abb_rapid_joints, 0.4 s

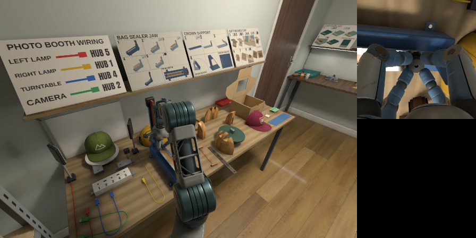R joints 67 -33 28 93 -5 52 26, 507 -386 106, 12 -2 -99, 56 -83 8, 23, tips 0 -22 154, 22 0 155, 0 20 155, -21 0 155. Torso joints 538. Base. Head -52 33. Camera -5 92 750, 51 -66 -55, -79 -61 0
MoveAbsJ [67.1,-33.3,28.0,93.5,-4.7,52.1,25.8], vmax, fine, tool0;
g_MoveTo 23.2;
Set_thumb [0.0,-22.0,154.2];
Set_index [22.0,0.0,155.3];
Set_middle [0.0,20.2,154.7];
Set_ring [-21.0,0.0,155.1];
Set_torso [537.8];
Set_base [0.0,0.0,0.0];
Set_head [-52.2,33.2];

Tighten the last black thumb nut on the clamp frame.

MoveAbsJ [66.9,-33.1,28.1,93.2,-4.6,52.5,25.9], vmax, fine, tool0;
g_MoveTo 34.5;
Set_thumb [0.0,-23.7,158.4];
Set_index [24.3,0.0,158.6];
Set_middle [0.0,24.5,158.3];
Set_ring [-23.9,0.0,158.3];
Set_base [-0.1,0.0,0.0];
Set_head [-52.2,33.4];
